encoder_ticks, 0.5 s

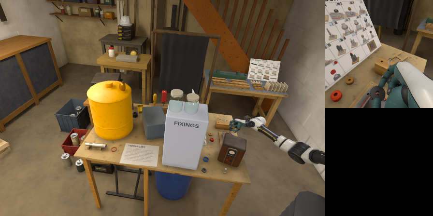R joints 30 38 57 44 -45 31, 586 -556 109, 39 38 -84, 71 -70 1, 14, tips 17 26 107, 18 65 108, 6 45 65, -10 43 57, -21 41 52. Torso joints 409. Base. Camera 403 654 1038, 48 -67 -57, -79 -61 5
2392,2485,2694,2548,1534,2404,14,17,26,107,18,65,108,6,45,65,-10,43,57,-21,41,52,409,0,0,2048

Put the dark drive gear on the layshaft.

2414,2488,2653,2605,1535,2320,0,16,29,105,18,60,106,6,45,64,-10,43,58,-21,41,52,409,0,0,2048
